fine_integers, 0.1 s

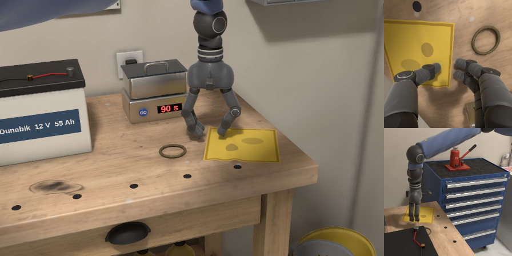R 889 -81 39, -1 0 -100, -35 94 0, 32, tips 0 -28 176, 15 26 178, -15 26 178. Camera -76 -536 546, 80 42 -43, 46 -89 -2
88867,-8050,3943,5550,-30822,22,3163,0,-2788,17631,1517,2623,17799,-1517,2627,17771

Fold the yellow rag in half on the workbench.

88929,-8036,3811,5624,-30847,10,3225,0,-2818,17622,1517,2677,17799,-1517,2667,17782
